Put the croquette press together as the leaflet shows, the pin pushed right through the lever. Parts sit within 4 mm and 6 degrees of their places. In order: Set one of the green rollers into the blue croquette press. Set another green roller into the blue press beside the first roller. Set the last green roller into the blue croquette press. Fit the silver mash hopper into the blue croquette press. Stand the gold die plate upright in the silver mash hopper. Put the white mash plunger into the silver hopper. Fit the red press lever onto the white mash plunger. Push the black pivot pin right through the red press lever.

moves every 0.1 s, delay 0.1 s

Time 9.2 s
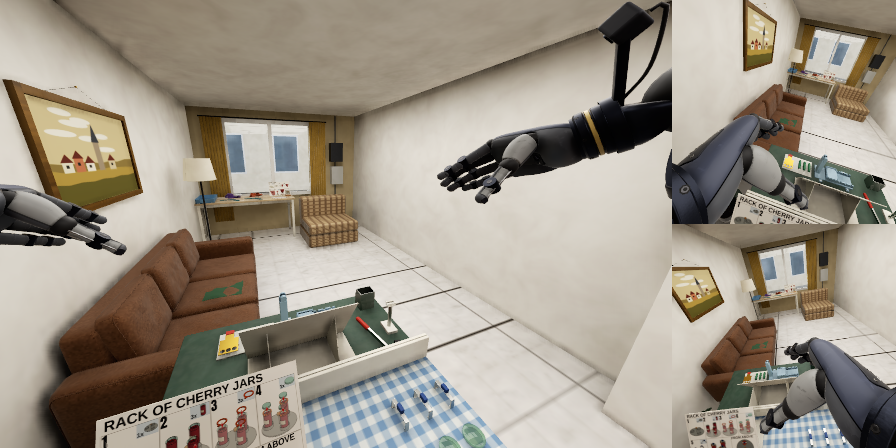C517 R553513340426566509500487599096t515488623i521606624m504606625r487607622l472604602e619557291 L417529327538565566579513440096t515512623i521394624m504394625r487393622l472396602e369561257 E492517

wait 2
E493506
E471523
E440548
E413569
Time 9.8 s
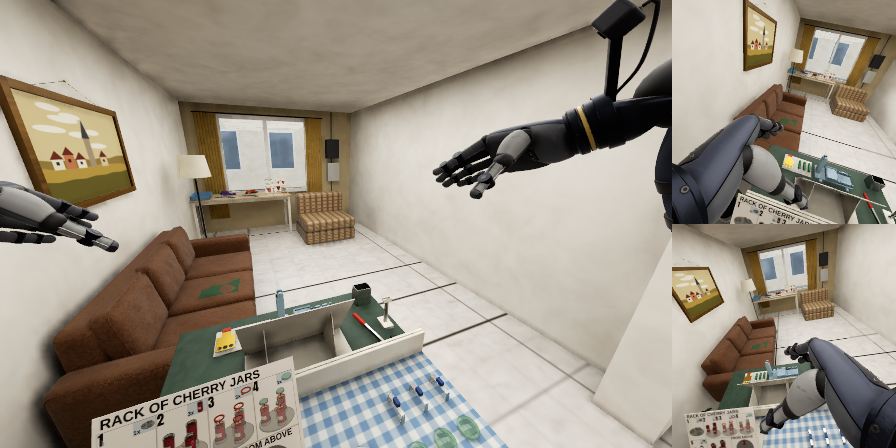C520 R545512343425566504494487599096t515488623i521606624m504606625r487607622l472604602e614556299 L411528322534565568583513446096t515512623i521394624m504394625r487393622l472396602e367560248 E488520

E404577
E416567
E445544
hold
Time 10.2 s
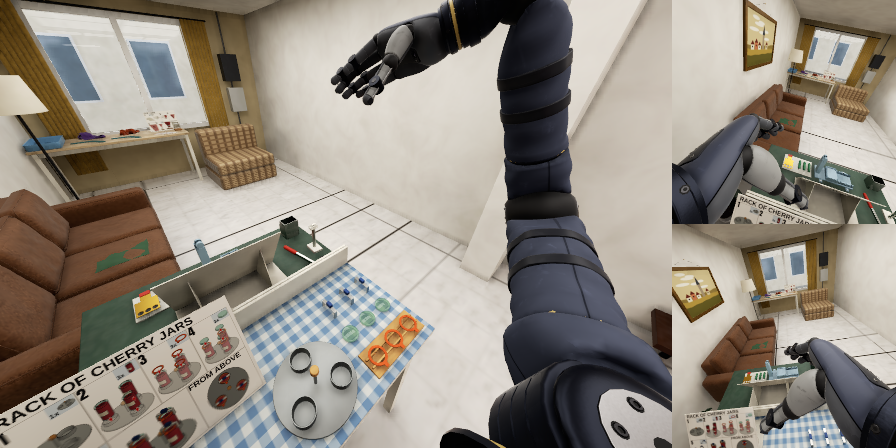C536 R503505352428566479461486591096t515488623i521606624m504606625r487607622l472604602e583550334 L384521286509565575596513477096t515512623i521394624m504394625r487393622l472396602e368553203 E468536

hold
hold
R500500500
hold
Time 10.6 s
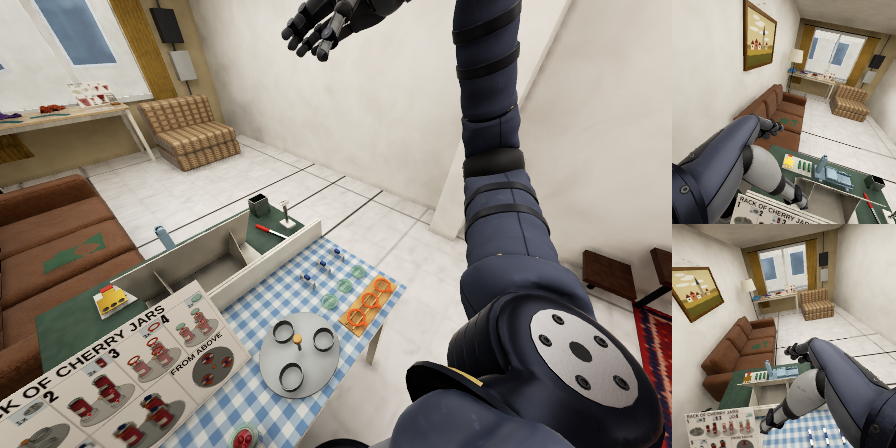C541 R491504352430566472452486587096t515488623i521606624m504606625r487607622l472604602e572548342 L379520275502565576598513486096t515512623i521394624m504394625r487393622l472396602e371551191 E463540

hold
E502501
E519506
E548515
E581526
E604533
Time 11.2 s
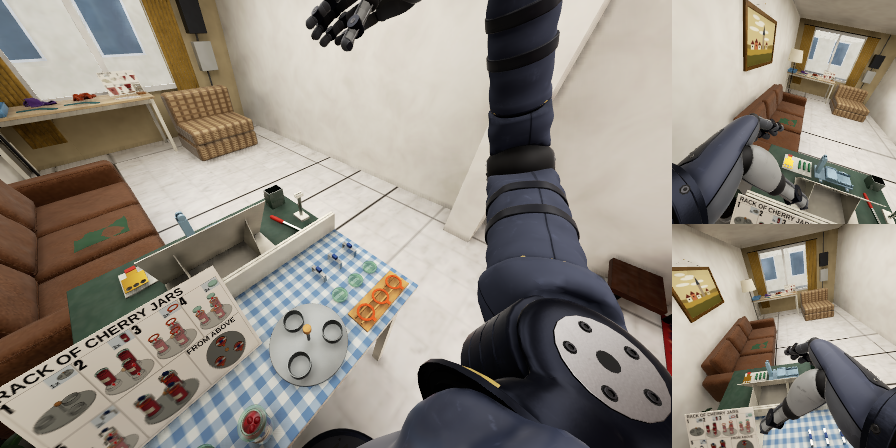C543 R506503353428566480462486592096t515488623i521606624m504606625r487607622l472604602e585547333 L385519289510565575596513475096t515512623i521394624m504394625r487393622l472396602e367551206 E469542

E610535
E595530
E564520
hold
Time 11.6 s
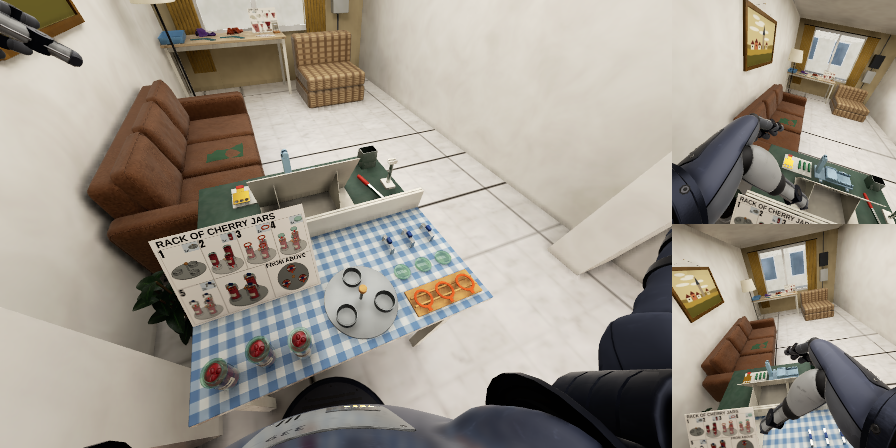C551 R559500340426566513505486599096t515488623i521606624m504606625r487607622l472604602e622544288 L422516335542565563576513436096t515512623i521394624m504394625r487393622l472396602e371548267 E495550

hold
hold
hold
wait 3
B500500498
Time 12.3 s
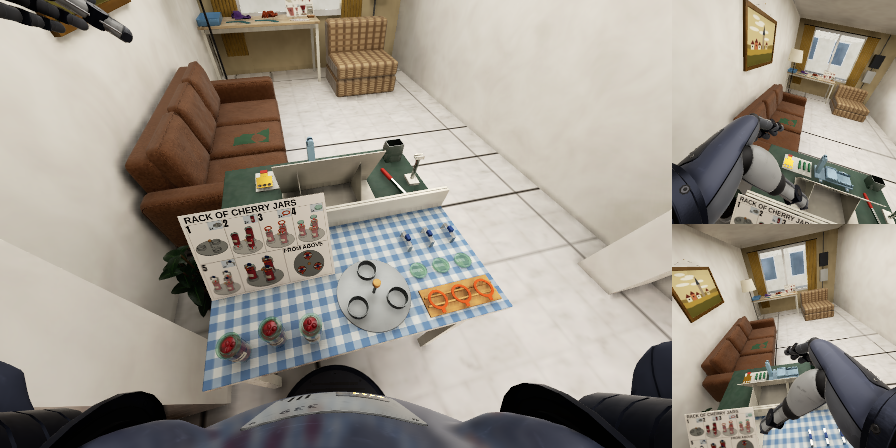C552 R567499336427566519513486598096t515488623i521606624m504606625r487607622l472604602e626544279 L431515340546565560571513431096t515512623i521394624m504394625r487393622l472396602e374547277 E499552

B499500493
B499500487
B499500481
B498500476
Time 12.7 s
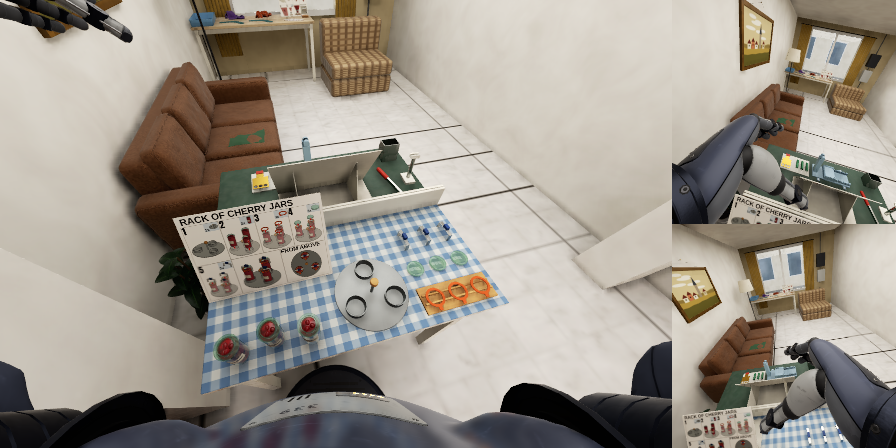C552 R567499336427566519513486598096t515488623i521606624m504606625r487607622l472604602e626544280 L431515340546565560571513431096t515512623i521394624m504394625r487393622l472396602e374547276 E499552

L502500500 B497500470
R501500499 B497500465
B497500459
R501500499 B496500455
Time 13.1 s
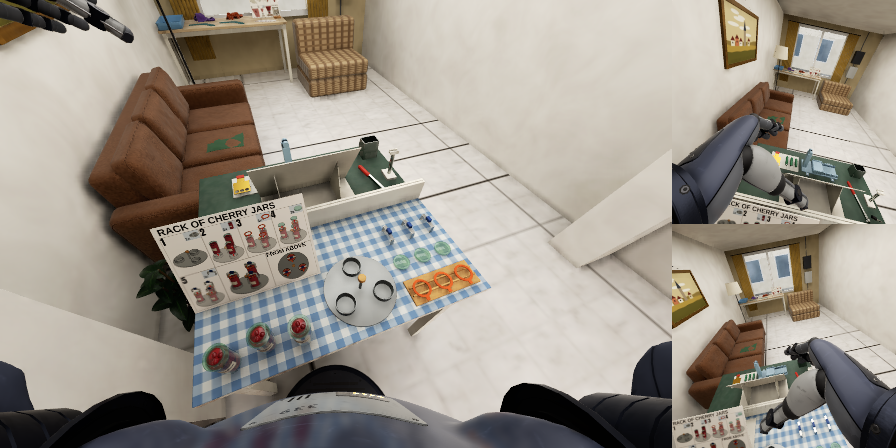C552 R567499336427566519513486598096t515488623i521606624m504606625r487607622l472604602e625544281 L431515340546565560571513431096t515512623i521394624m504394625r487393622l472396602e373547275 E499552

B495500450
L501499500 B495500446
R501499499 B495500441
B495500437
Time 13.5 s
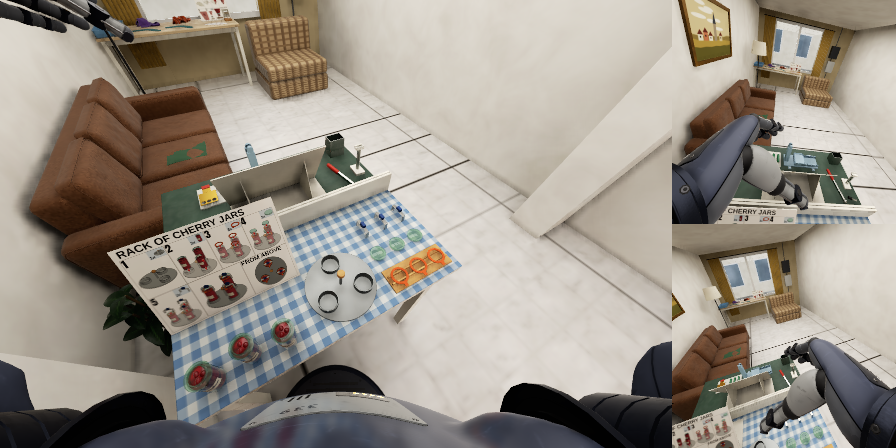C552 R567499336427566519513486598096t515488623i521606624m504606625r487607622l472604602e625544282 L431515341546565560571513431096t515512623i521394624m504394625r487393622l472396602e373547275 E499552

B494500433
R500500499 B494500430
B494500426
L501500499 B493500424
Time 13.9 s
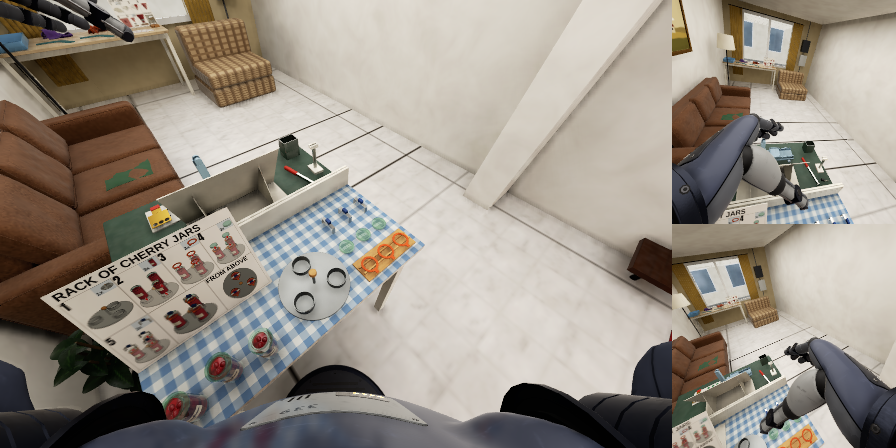C552 R567499336427566519513487598096t515488623i521606624m504606625r487607622l472604602e626544279 L431515341546565560571513431096t515512623i521394624m504394625r487393622l472396602e374547277 E499552

B493501421
R501500499 B493501419
B493501417
B492501416
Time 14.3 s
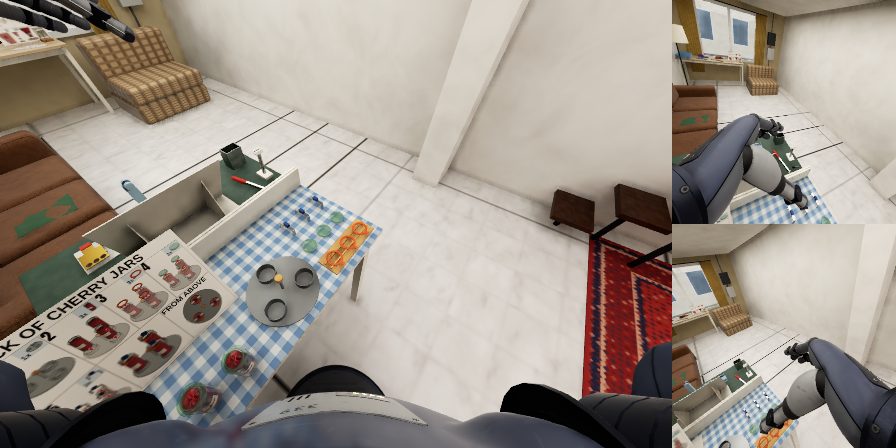C552 R568499336427566519513487598096t515488623i521606624m504606625r487607622l472604602e624544283 L431515341546565560571513431096t515512623i521394624m504394625r487393622l472396602e373547274 E499552

B492501415
B493501415
B493501414
B493501414
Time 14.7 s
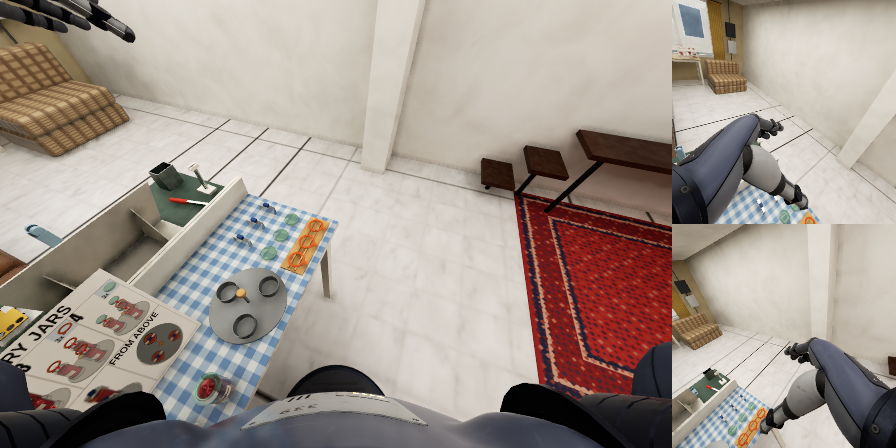C552 R568499336427566519513486598096t515488623i521606624m504606625r487607622l472604602e624544283 L431515341546565560571513431096t515512623i521394624m504394625r487393622l472396602e372547274 E499552

B492501415
B493501417
B493501418
B493501419
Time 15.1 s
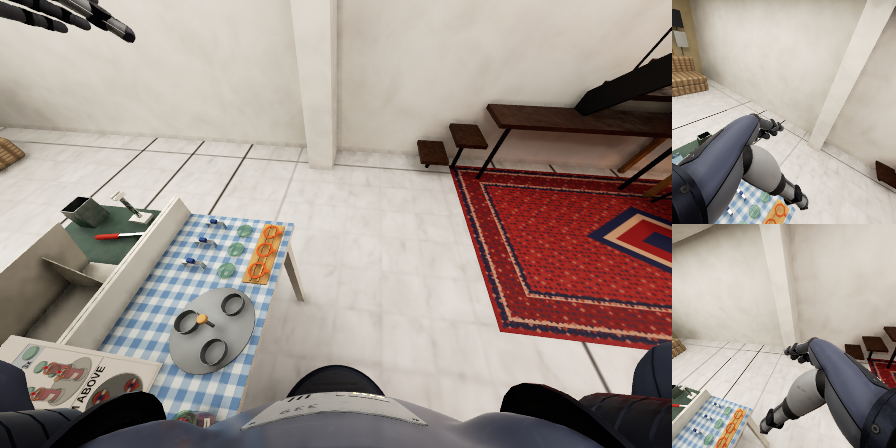C552 R568499336427566519513486598096t515488623i521606624m504606625r487607622l472604602e626544279 L431515341546565560571513431096t515512623i521394624m504394625r487393622l472396602e374547277 E499552

B493501422
B494501425
B494501427
B494501430
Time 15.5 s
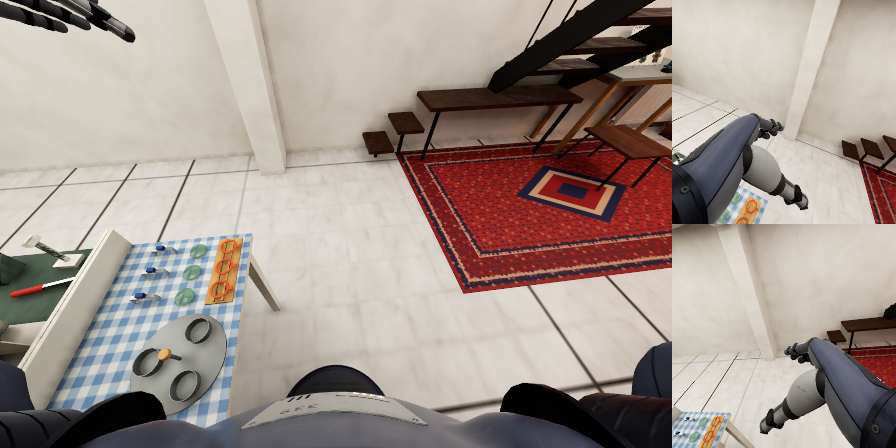C552 R568499336427566519513486598096t515488623i521606624m504606625r487607622l472604602e624544283 L431515341546565560571513431096t515512623i521394624m504394625r487393622l472396602e373547274 E499552

B494501434
B495501438
B495500441
R498500500 L498500500 B495500446
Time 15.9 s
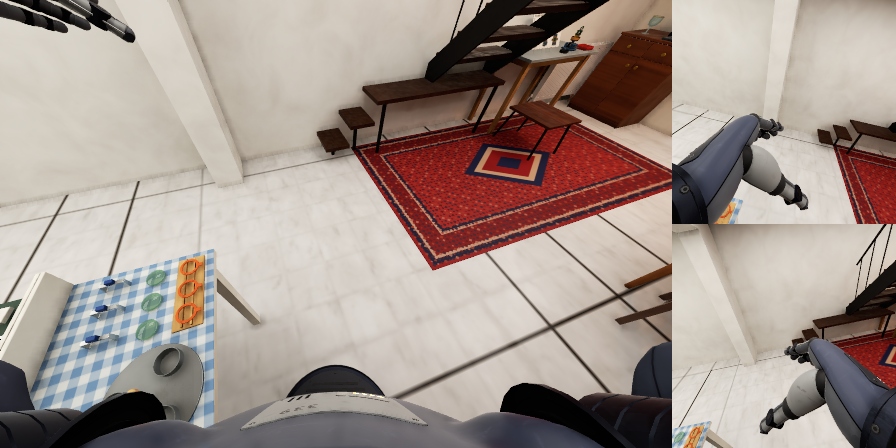C552 R568499336427566519513486598096t515488623i521606624m504606625r487607622l472604602e625544282 L431515341546565560571514431096t515512623i521394624m504394625r487393622l472396602e373547275 E499552

B496500450
B497500455
B497500460
R499500501 B497500465
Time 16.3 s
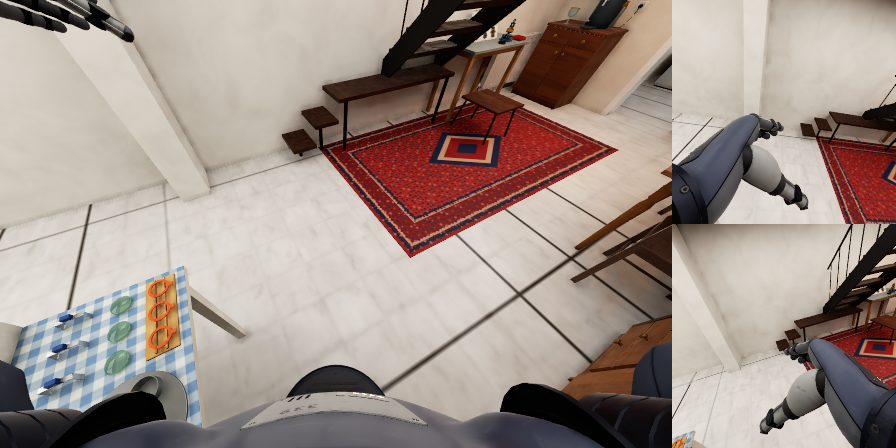C552 R567499336427566519513486598096t515488623i521606624m504606625r487607622l472604602e625544281 L431515341546565560571513431096t515512623i521394624m504394625r487393622l472396602e373547276 E499552

B497500470
L499500499 B498500476
B499500482
B499500487
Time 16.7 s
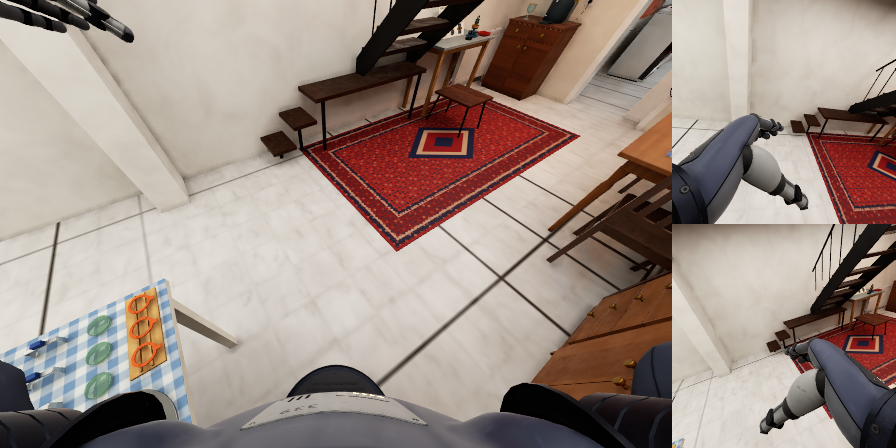C552 R567499336427566519513486598096t515488623i521606624m504606625r487607622l472604602e626544279 L431515341546565560571514431096t515512623i521394624m504394625r487393622l472396602e374547277 E499552

R499500501 L498500500 B499500493
R499500501 L499500500 B501500498
B503500502
B506500504
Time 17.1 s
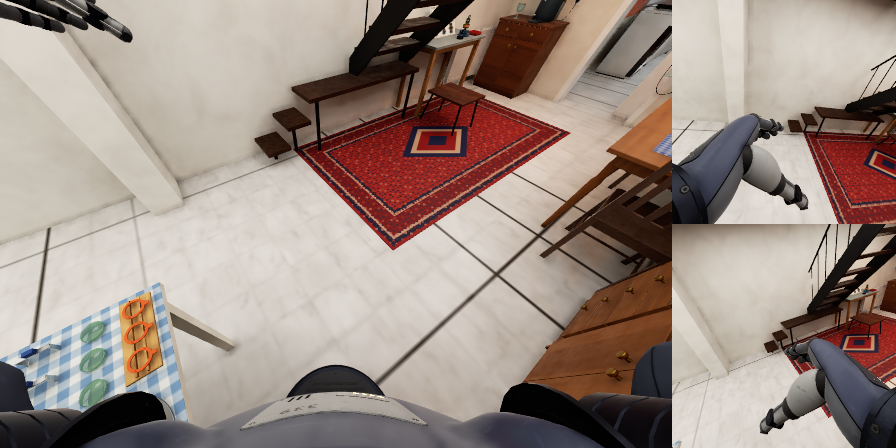C552 R567499336427566519513486598096t515488623i521606624m504606625r487607622l472604602e626544280 L431515340546565560571514431096t515512623i521394624m504394625r487393622l472396602e374547277 E499552

B510500506
B513500508
B516501511
B520501513
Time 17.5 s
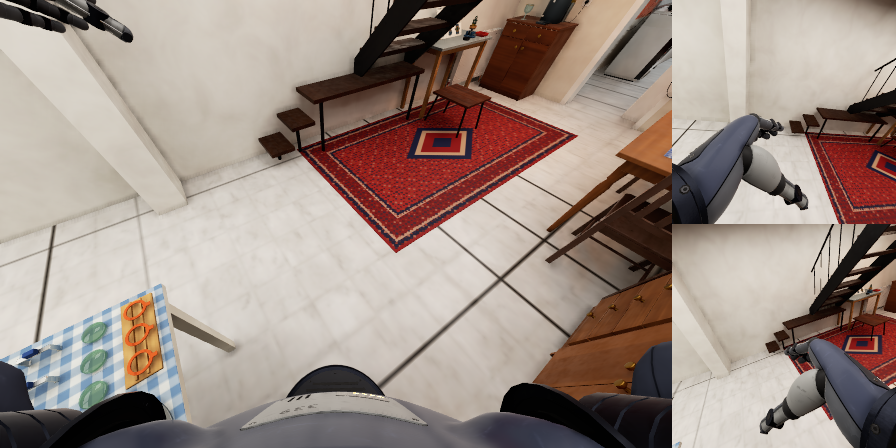C552 R567499336427566519513486598096t515488623i521606624m504606625r487607622l472604602e626544278 L431515341546565560571514431096t515512623i521394624m504394625r487393622l472396602e374547277 E499552

L499500500 B523501513
B526501513
R500500501 B530501516
B533501518
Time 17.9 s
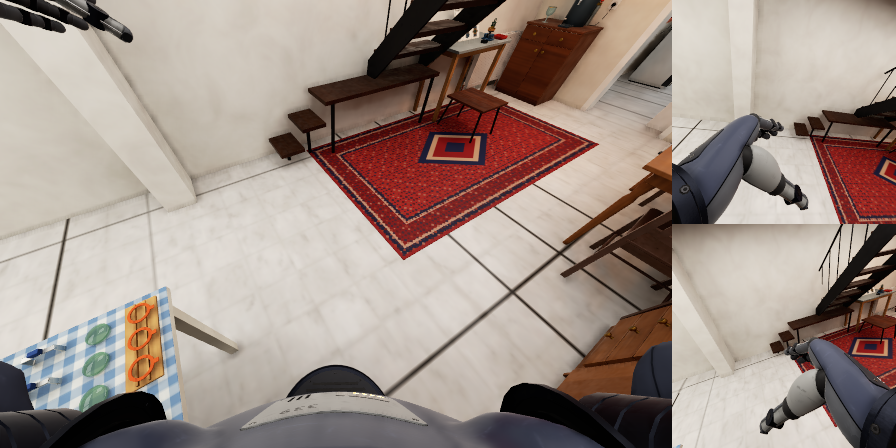C552 R567499336427566519513486598096t515488623i521606624m504606625r487607622l472604602e627544277 L431515340546565560571514431096t515512623i521394624m504394625r487393622l472396602e375547277 E499552

B536501521
L499501501 B539501523
R498500501 B542501525
B545501527
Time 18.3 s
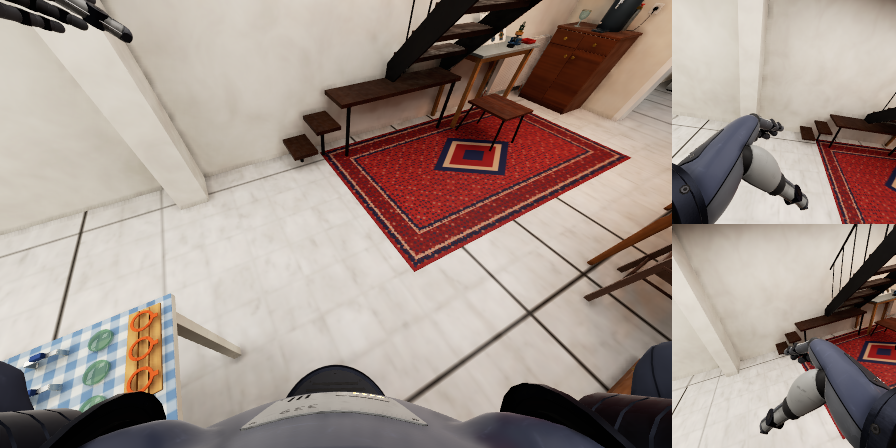C552 R567499336427566519513486598096t515488623i521606624m504606625r487607622l472604602e626544280 L431515340546565560571514431096t515512623i521394624m504394625r487393622l472396602e374547277 E499552

L499500501 B547501530
B550502532
B552502533
B555502533
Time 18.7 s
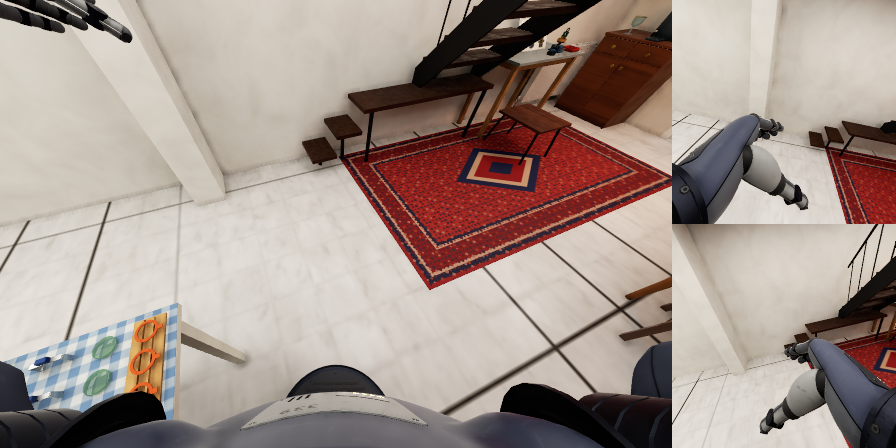C552 R567499336427566519513486598096t515488623i521606624m504606625r487607622l472604602e627544275 L431515340546565560571514431096t515512623i521394624m504394625r487393622l472396602e375547276 E499552

R499500501 B557502534
B560502537
B562502538
B563503540
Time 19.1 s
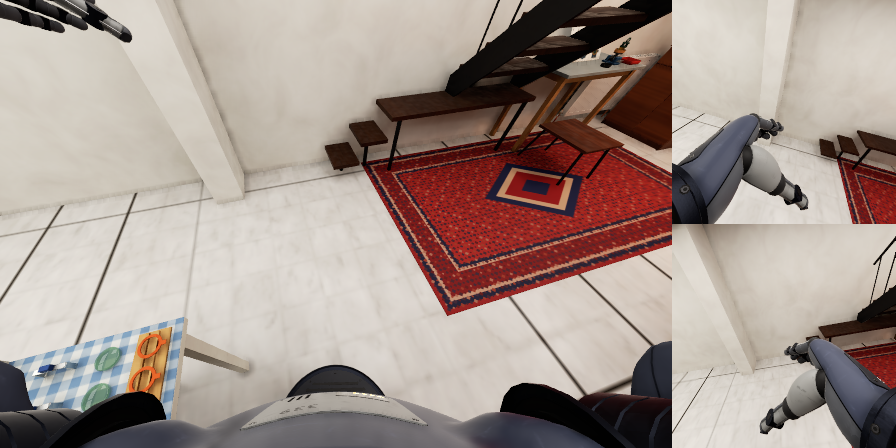C552 R567499336427566519513486598096t515488623i521606624m504606625r487607622l472604602e627544275 L431515340546565560571514431096t515512623i521394624m504394625r487393622l472396602e375547276 E499552

B565503541
B567503541
B569503541
L499500500 B570503543
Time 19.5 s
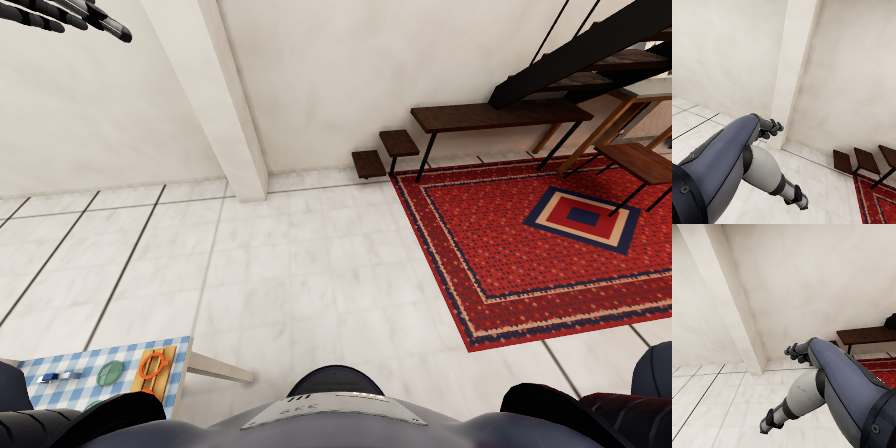C552 R567499336427566519513486598096t515488623i521606624m504606625r487607622l472604602e627544274 L431515340546565560571514431096t515512623i521394624m504394625r487393622l472396602e375547275 E499552

B571503543
B572503544
B573503545
B574503545
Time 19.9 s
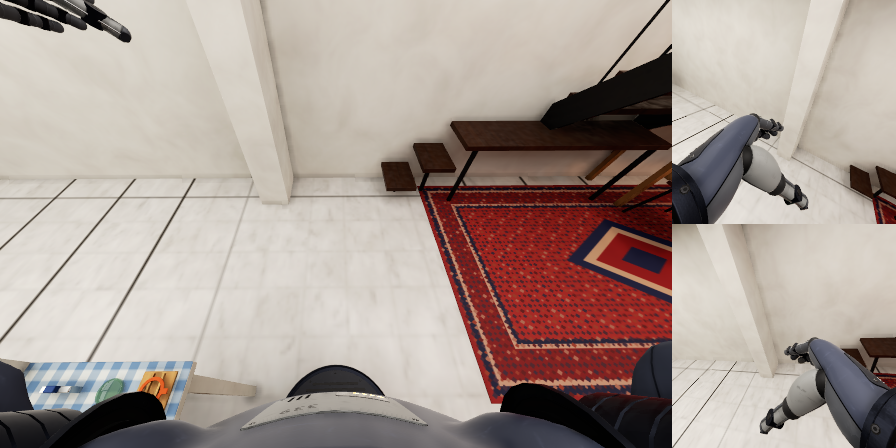C552 R567499336427566519513486598096t515488623i521606624m504606625r487607622l472604602e626544280 L430515340546565560571514431096t515512623i521394624m504394625r487393622l472396602e374547277 E499552

B575503546
B575503546
B576504547
B576504547
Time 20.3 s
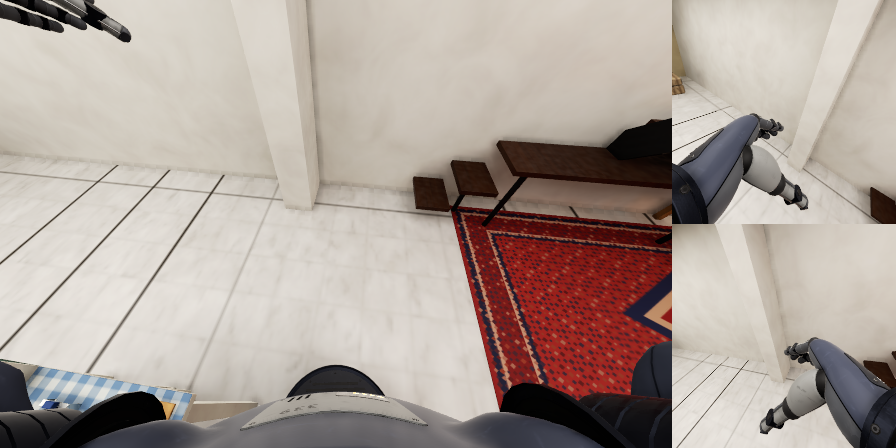C552 R567499336427566519513487598096t515488623i521606624m504606625r487607622l472604602e626544280 L430515340546565560571514431096t515512623i521394624m504394625r487393622l472396602e374547277 E499552

B576504546
B575503545
B575503545
B575503545
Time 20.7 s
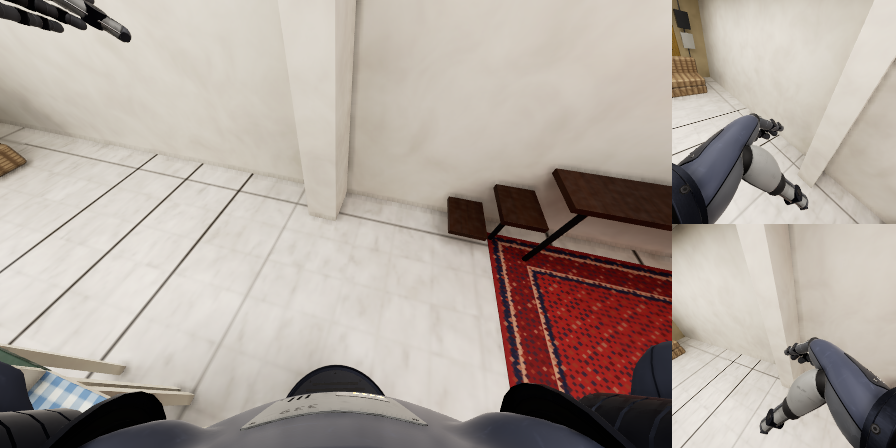C552 R567499336427566518513487598096t515488623i521606624m504606625r487607622l472604602e626544279 L430515340546565560571513431096t515512623i521394624m504394625r487393622l472396602e374547277 E499552

B575503546
B574503545
B573503545
B572503544
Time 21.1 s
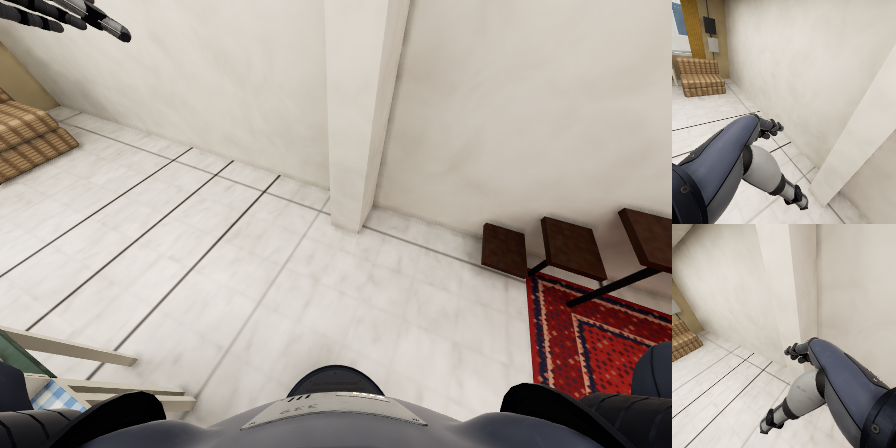C552 R567499336427566518513487598096t515488623i521606624m504606625r487607622l472604602e627544273 L430515340546565560571513431096t515512623i521394624m504394625r487393622l472396602e375547275 E499552

B570503543
B569503542
B568503542
B566503540
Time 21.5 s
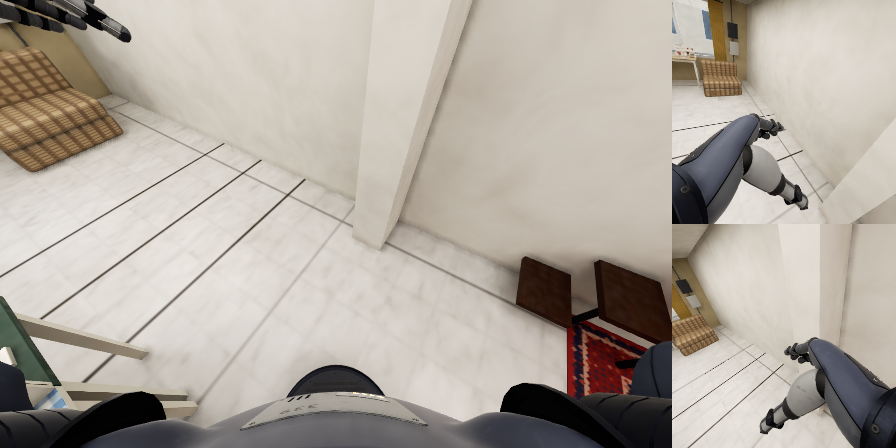C552 R567499336427566518513487598096t515488623i521606624m504606625r487607622l472604602e627544274 L430515340546565560571514431096t515512623i521394624m504394625r487393622l472396602e375547275 E499552

B564503539
B563503537
B561502535
B558502533
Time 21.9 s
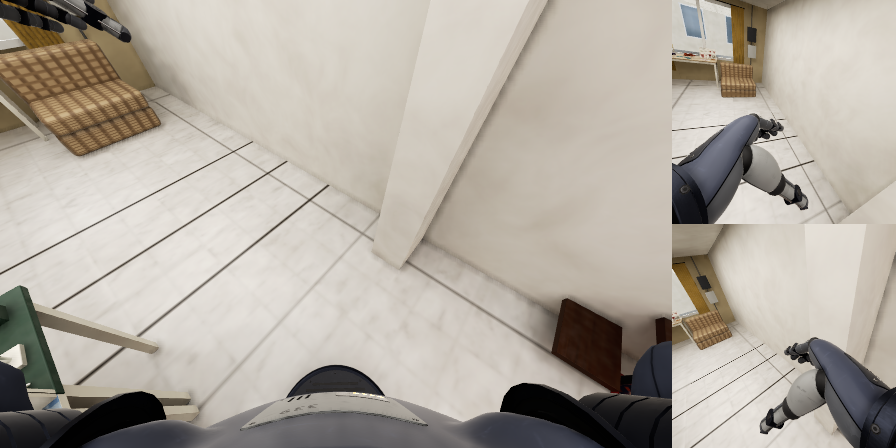C552 R567499336427566518513487598096t515488623i521606624m504606625r487607622l472604602e626544279 L430515340546565560571513431096t515512623i521394624m504394625r487393622l472396602e374547277 E499552

L500500499 B556502534
B554502532
B551502529
B549501528
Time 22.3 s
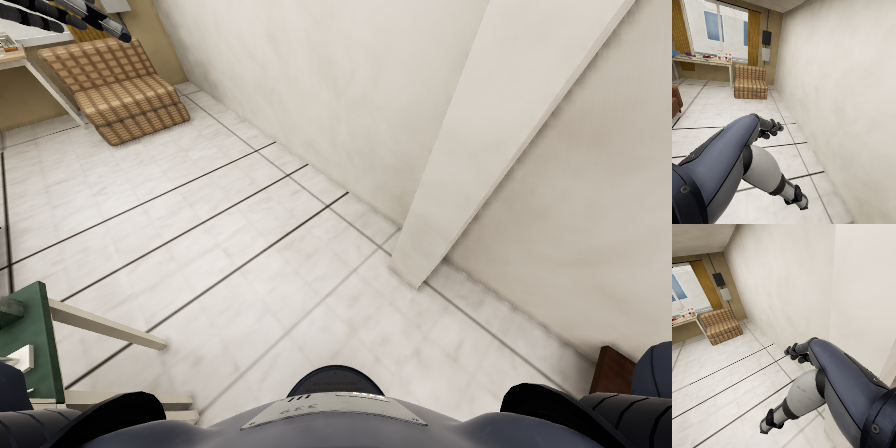C552 R567499336427566518513487598096t515488623i521606624m504606625r487607622l472604602e627544275 L430515340546565560571513431096t515512623i521394624m504394625r487393622l472396602e375547275 E499552

B546501526
B543501525
B540501524
B538501522
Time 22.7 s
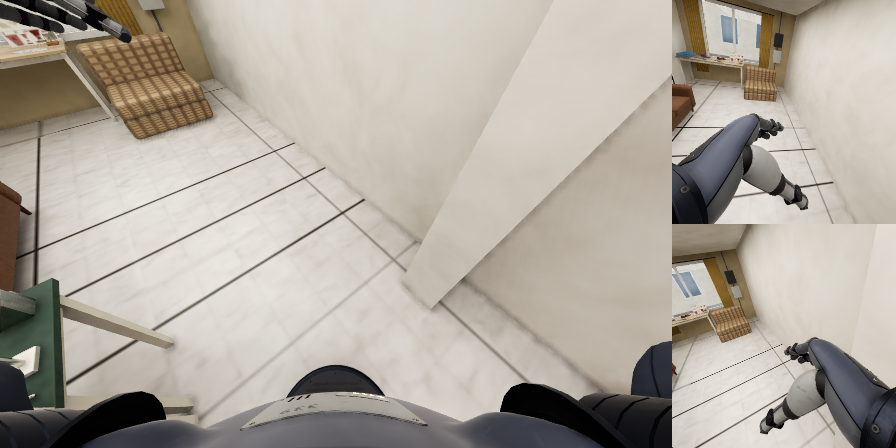C552 R567499336427566518513487598096t515488623i521606624m504606625r487607622l472604602e626544276 L430515340546565560571513431096t515512623i521394624m504394625r487393622l472396602e374547275 E499552

B535501520
B531501517
R501500498 L501499500 B528500515
B525500513
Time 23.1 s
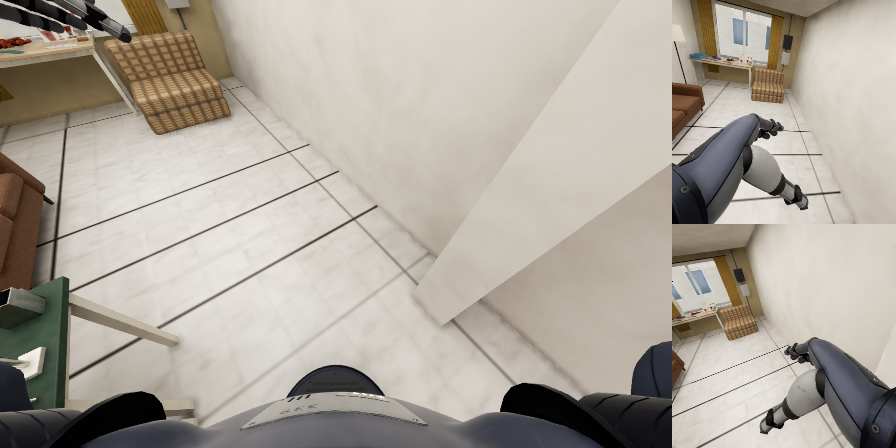C552 R567499336427566518513487598096t515488623i521606624m504606625r487607622l472604602e626544279 L431515340546565560571513431096t515512623i521394624m504394625r487393622l472396602e374547276 E499552

B522500512
B518500511
L500500498 B515500509
B511500508
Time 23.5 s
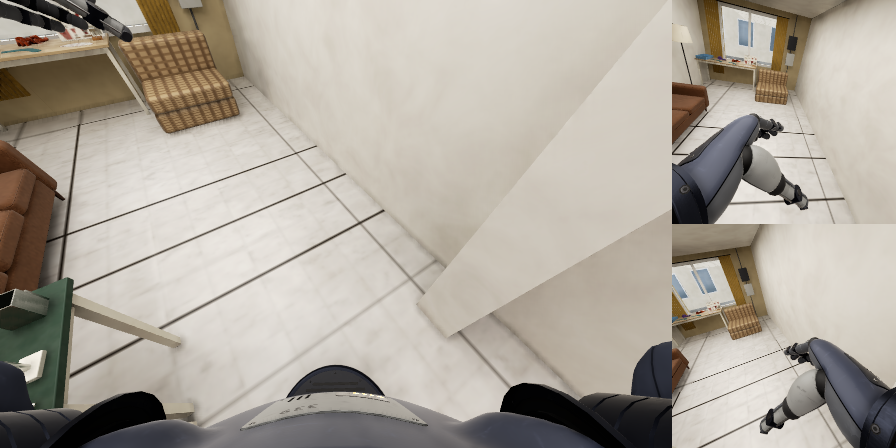C552 R567499336427566518513487598096t515488623i521606624m504606625r487607622l472604602e626544278 L431515341546565560571513431096t515512623i521394624m504394625r487393622l472396602e374547276 E499552

B508500507
B505500505
hold
R500499499 B502500503
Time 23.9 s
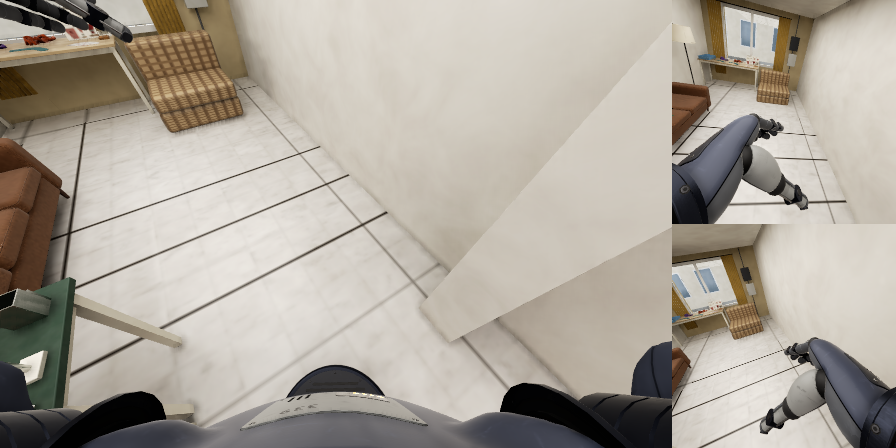C552 R567499336427566518513487598096t515488623i521606624m504606625r487607622l472604602e626544279 L431515340546565560571513431096t515512623i521394624m504394625r487393622l472396602e374547277 E499552

B505500504
B509500505
L499501503 B512500505
B515500506
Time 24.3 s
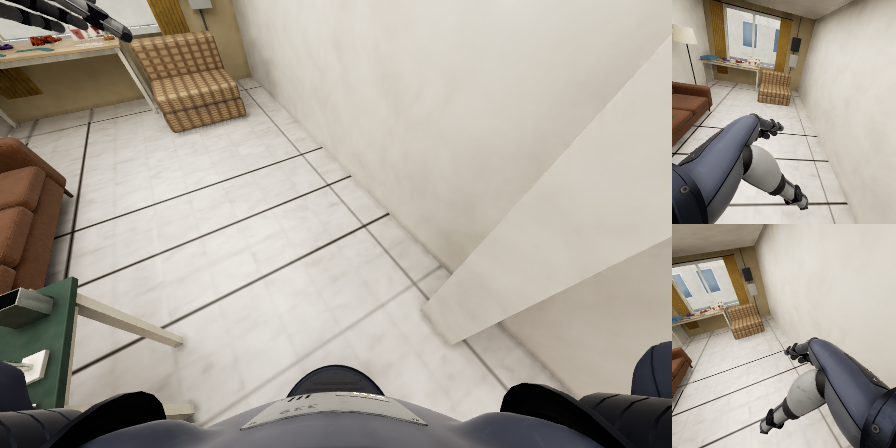C552 R567499336427566519513486598096t515488623i521606624m504606625r487607622l472604602e626544279 L431515340546565560571514431096t515512623i521394624m504394625r487393622l472396602e374547277 E499552

B519500507
B522500509
B525500510
B529500511
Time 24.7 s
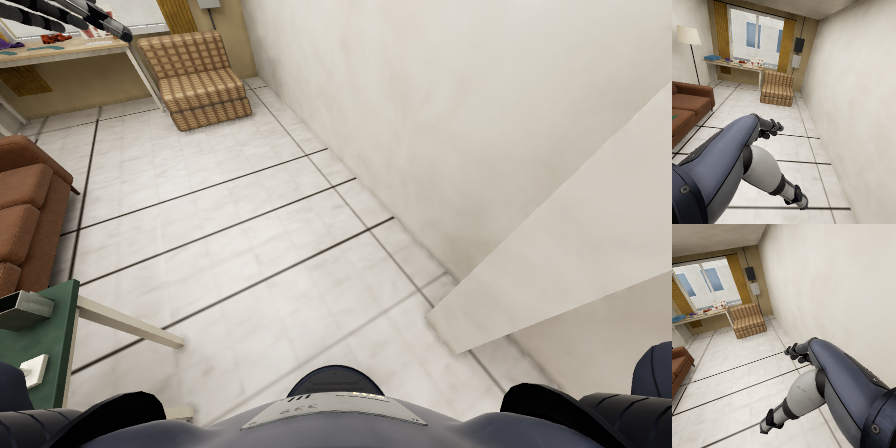C552 R567499336427566519513486598096t515488623i521606624m504606625r487607622l472604602e626544278 L431515340546565560571514431096t515512623i521394624m504394625r487393622l472396602e374547277 E499552

B532500513
B535500515
B538501517
B541501518
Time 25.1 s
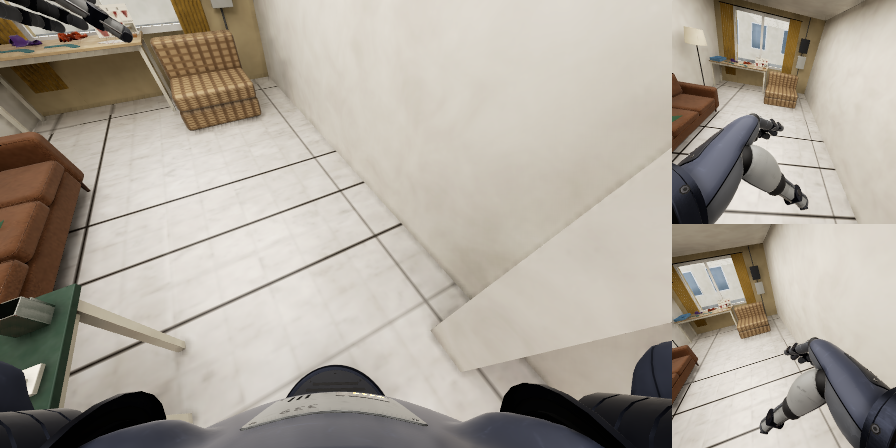C552 R567499336427566519513486598096t515488623i521606624m504606625r487607622l472604602e626544280 L431515340546565560571514431096t515512623i521394624m504394625r487393622l472396602e374547277 E499552

B543501518
B546501519
B549501521
B551501522
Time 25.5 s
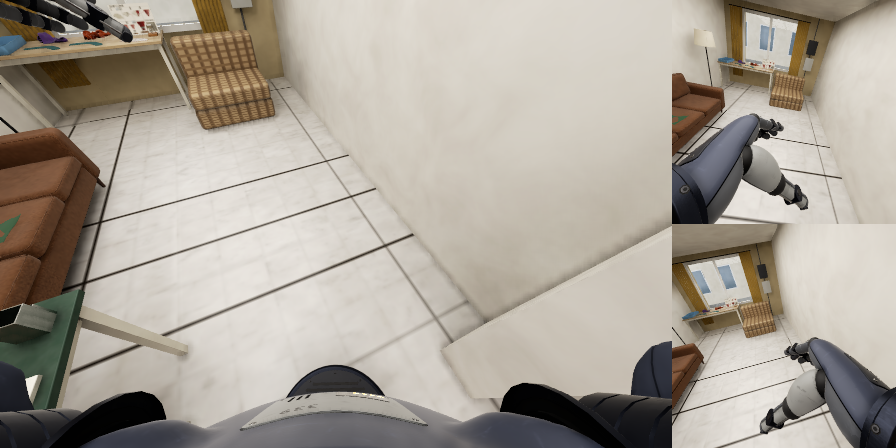C552 R567499336427566519513486598096t515488623i521606624m504606625r487607622l472604602e627544276 L431515340546565560571514431096t515512623i521394624m504394625r487393622l472396602e375547276 E499552

L499501501 B554501523
R499500501 B556501525
B558501526
B561502527
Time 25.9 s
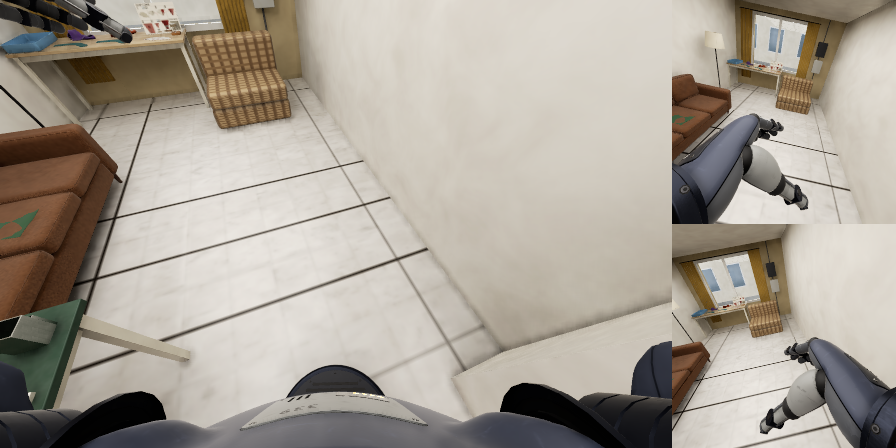C552 R567499336427566519513486598096t515488623i521606624m504606625r487607622l472604602e627544275 L431515340546565560571514431096t515512623i521394624m504394625r487393622l472396602e375547275 E499552

B563502528
B564502527
B566502527
B568502529
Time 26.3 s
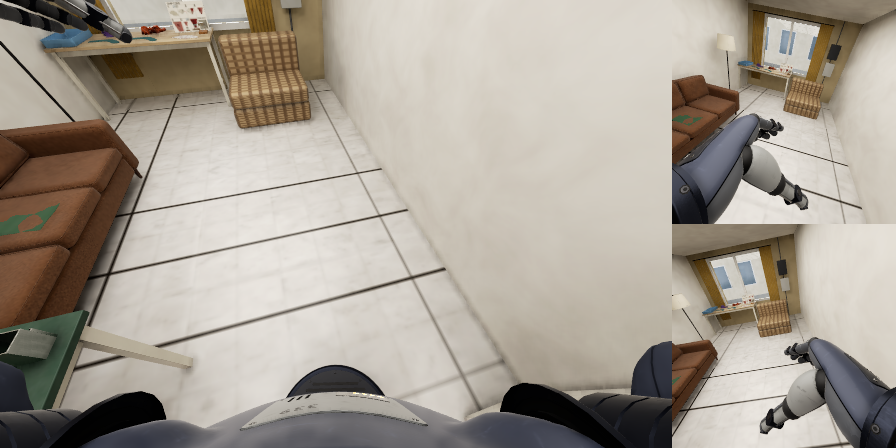C552 R567499336427566519513486598096t515488623i521606624m504606625r487607622l472604602e627544275 L431515340546565560571513431096t515512623i521394624m504394625r487393622l472396602e375547275 E499552

B569502530
B570502531
B572502531
L499500500 B573502531
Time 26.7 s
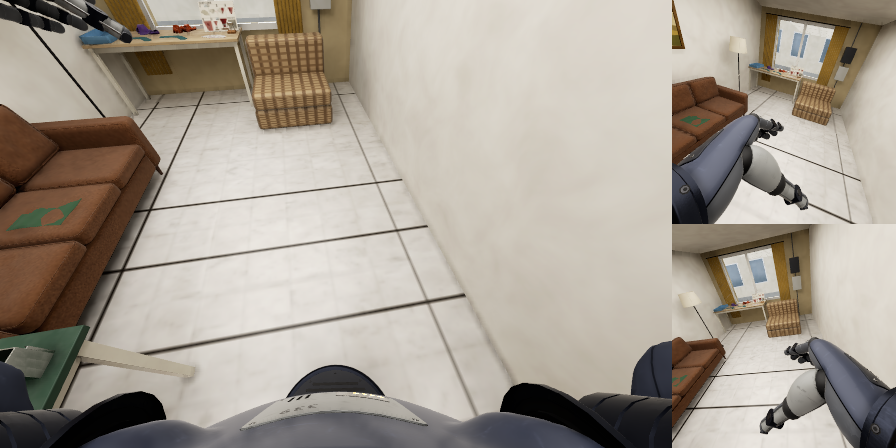C552 R567499336427566519513486598096t515488623i521606624m504606625r487607622l472604602e627544274 L431515340546565560571514431096t515512623i521394624m504394625r487393622l472396602e375547274 E499552

B574502532
B574502533
B575503533
B576503533
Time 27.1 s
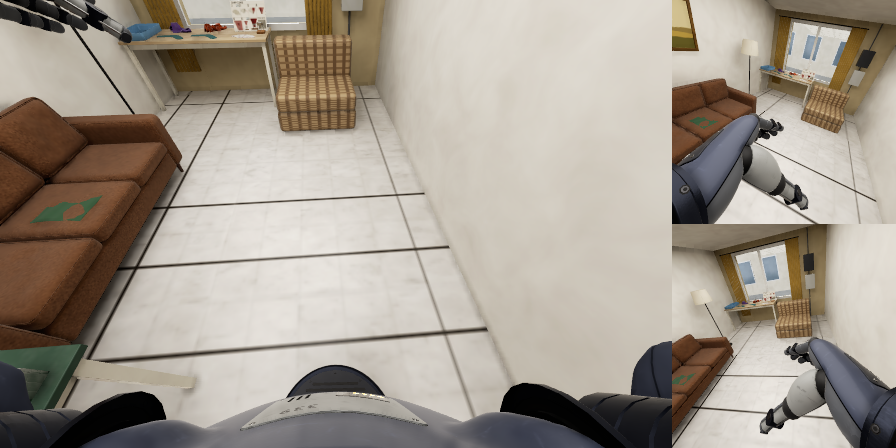C552 R567499336427566519513487598096t515488623i521606624m504606625r487607622l472604602e627544274 L431515340546565560571513431096t515512623i521394624m504394625r487393622l472396602e375547274 E499552

B576502532
B576502532
B576503534
B576503534
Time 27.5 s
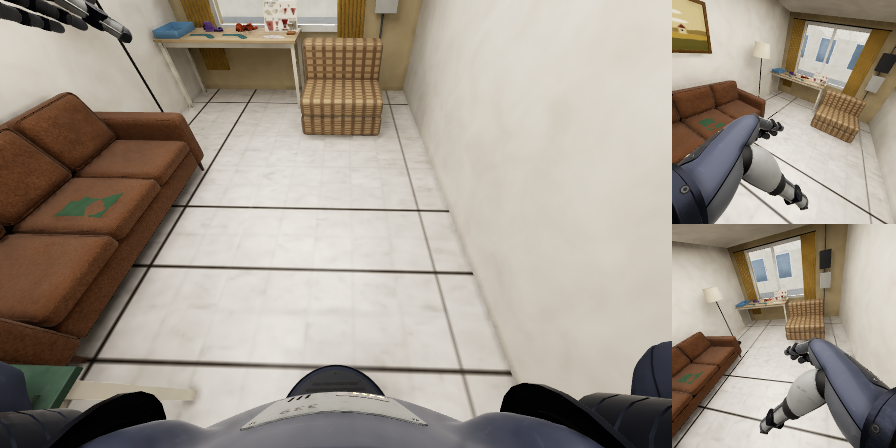C552 R567499336427566519513487598096t515488623i521606624m504606625r487607622l472604602e627544273 L431515340546565560571514431096t515512623i521394624m504394625r487393622l472396602e375547274 E499552

B575502531
B575502531
B575503533
B574503533
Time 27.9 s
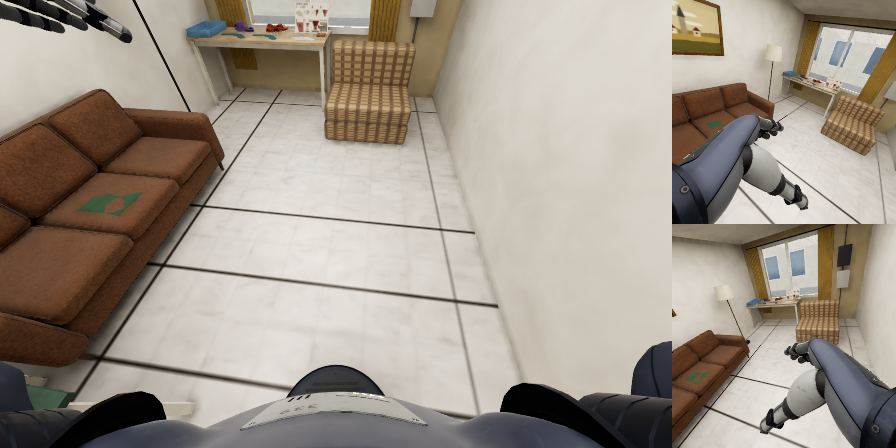C552 R567499336427566519513486598096t515488623i521606624m504606625r487607622l472604602e627544274 L431515340546565560571514431096t515512623i521394624m504394625r487393622l472396602e375547275 E499552

B572502530
B571502529
B571502531
B570502530
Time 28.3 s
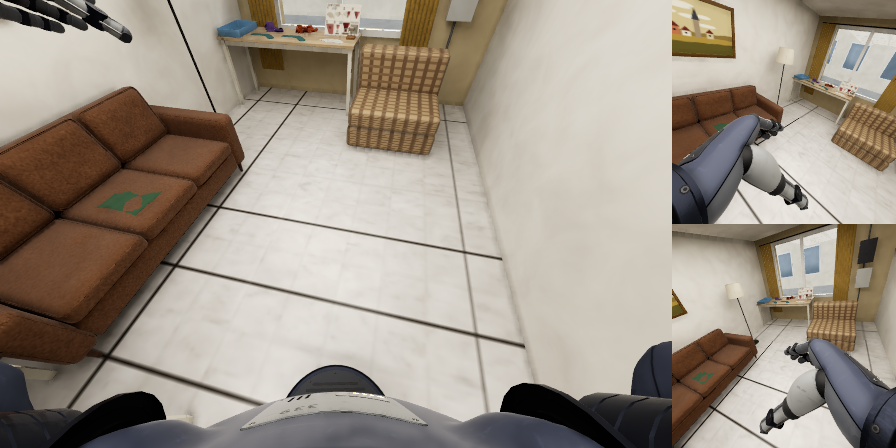C552 R567499336427566518513487598096t515488623i521606624m504606625r487607622l472604602e627544274 L431515340546565560571513431096t515512623i521394624m504394625r487393622l472396602e375547274 E499552

B568502529
B566502528
B564502528
B562502526
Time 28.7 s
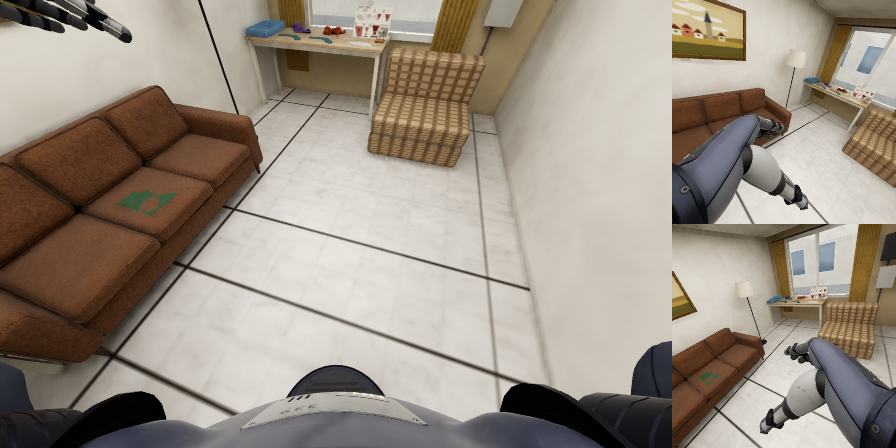C552 R567499336427566518513487598096t515488623i521606624m504606625r487607622l472604602e626544279 L431515340546565560571513431096t515512623i521394624m504394625r487393622l472396602e374547276 E499552

B561502525
B559502524
B556502523
B554501521
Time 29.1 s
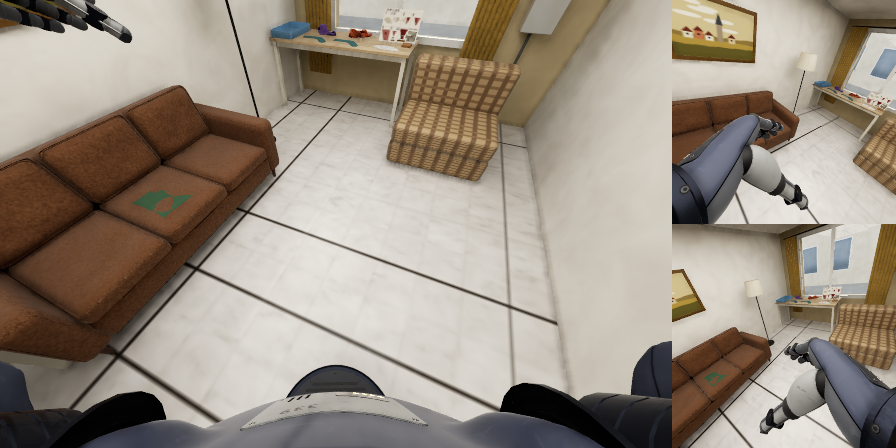C552 R567499336427566518513487598096t515488623i521606624m504606625r487607622l472604602e627544275 L431515340546565560571513431096t515512623i521394624m504394625r487393622l472396602e375547275 E499552

B552501520
B549501520
B546501519
L500499499 B543501517
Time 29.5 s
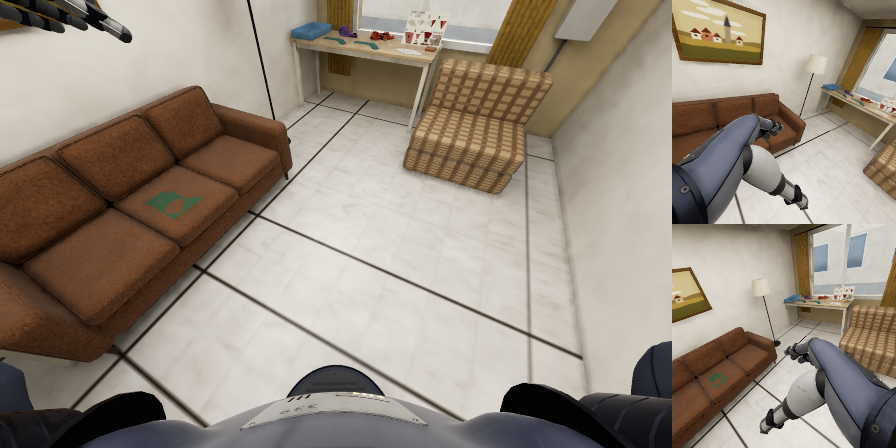C552 R567499336427566518513487598096t515488623i521606624m504606625r487607622l472604602e626544276 L431515340546565560571513431096t515512623i521394624m504394625r487393622l472396602e374547275 E499552

B541501516
B538501514
L500500499 B535500513
B532500512
